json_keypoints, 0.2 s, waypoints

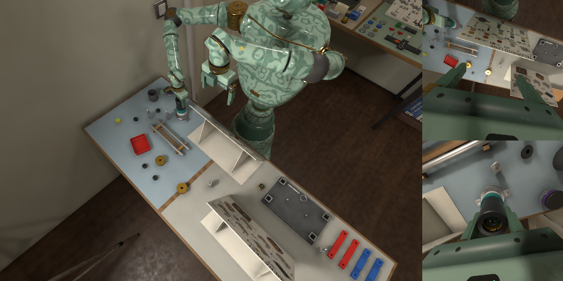R 398 -319 900, -1 0 -100, -16 -99 0, 51. L 475 -2 1294, 0 0 -100, 0 100 0, 110. Base. Camera 923 338 1941, -38 -30 -87, -65 76 2
{"right": {"points": [399.1, -319.4, 1019.6, 403.8, -284.1, 899.6, 392.7, -354.1, 899.5]}, "left": {"points": [475.1, -1.7, 1413.8, 474.8, 63.3, 1293.8, 475.0, -66.7, 1293.8]}, "base": [0.0, 0.0, 0.000]}

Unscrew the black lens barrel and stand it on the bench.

{"right": {"points": [401.1, -322.2, 1020.1, 389.9, -291.8, 900.5, 410.0, -349.9, 899.7]}, "left": {"points": [476.0, -2.5, 1413.5, 475.7, 62.6, 1293.5, 475.8, -67.4, 1293.5]}, "base": [0.0, -0.1, 0.000]}
